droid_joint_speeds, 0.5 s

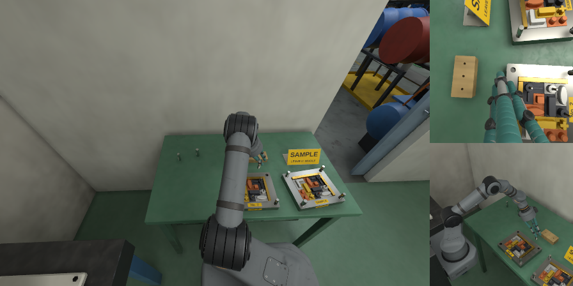R joints -60 73 58 82 -62 43 60, 599 -115 949, 11 -50 -86, -71 -65 29, 18. Torso joints 861. Base. Camera 20 165 1696, 70 -3 -72, -4 -100 0

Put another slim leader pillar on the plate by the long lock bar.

[-0.11, 0.23, 0.20, -0.10, -0.28, 0.05, 0.44, 0.95, 0.000, 0.000, 0.000, 0.000]
